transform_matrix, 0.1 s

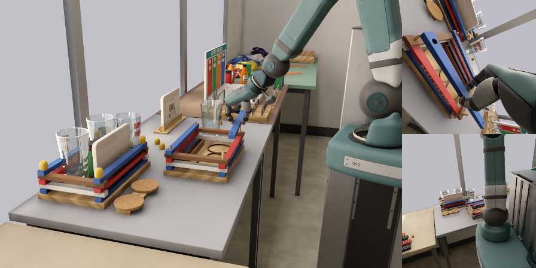R -12 -428 945, -38 -14 -91, 34 -94 0, 8, tips 16 29 124, 16 61 126, 7 44 68. Base. Camera 1093 112 1312, -81 -50 -32, -53 85 1
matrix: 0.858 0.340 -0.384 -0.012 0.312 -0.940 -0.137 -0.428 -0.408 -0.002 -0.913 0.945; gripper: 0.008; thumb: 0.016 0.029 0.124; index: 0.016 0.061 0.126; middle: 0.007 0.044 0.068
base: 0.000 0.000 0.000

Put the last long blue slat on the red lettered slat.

matrix: 0.859 0.342 -0.382 -0.013 0.313 -0.940 -0.138 -0.428 -0.406 -0.001 -0.914 0.945; gripper: 0.000; thumb: 0.016 0.033 0.123; index: 0.016 0.057 0.125
base: 0.043 -0.001 -0.047
